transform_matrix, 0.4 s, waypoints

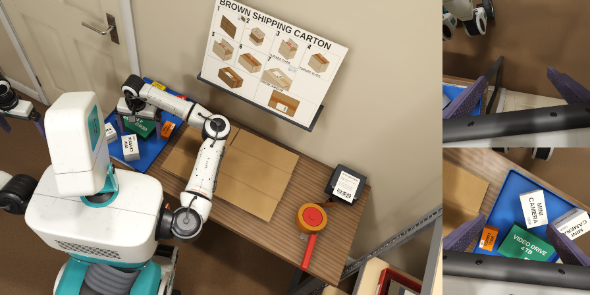R 440 14 124, 0 0 -100, 0 100 0, 128. L 324 391 167, 0 0 -100, 0 100 0, 128. Base. Camera -308 -305 1293, 54 1 -84, 15 -98 9
right matrix: -1.000 0.000 -0.001 0.440 0.000 1.000 0.002 0.014 0.001 0.002 -1.000 0.124; gripper: 0.128
left matrix: -1.000 0.000 -0.005 0.324 0.000 1.000 0.001 0.391 0.005 0.001 -1.000 0.167; gripper: 0.128
base: 0.000 0.000 0.000

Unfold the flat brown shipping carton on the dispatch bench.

right matrix: -1.000 0.000 0.000 0.440 0.000 1.000 0.001 0.014 0.000 0.001 -1.000 0.124
left matrix: -1.000 0.000 0.000 0.324 0.000 1.000 0.000 0.391 0.000 0.000 -1.000 0.167
base: 0.019 -0.003 -0.230
